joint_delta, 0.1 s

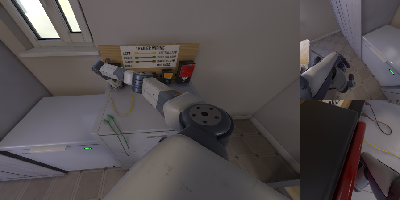R joints 75 27 -68 38 -132 94 -17, 718 -415 40, 52 -7 -85, -74 -53 -40, 0, tips 15 38 105, 18 59 108, 7 45 63, -10 43 56, -22 42 51. L joints 29 84 -21 128 67 -75 86, 471 351 174, 11 -38 -92, -81 -57 14, 10, tips 17 -29 107, 17 -65 108, 7 -44 74, -10 -40 66, -21 -39 60. Torso joints 873. Base. Head -53 46. Camera 96 -61 546, 42 -56 -71, -80 -60 0

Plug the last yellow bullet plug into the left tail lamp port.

R514474497421497469457500t505519488i504480486m500500500r500500500l500500500 L512478498498490477497500t499500500i500500500m500500500r500500500l500500500 B500500500
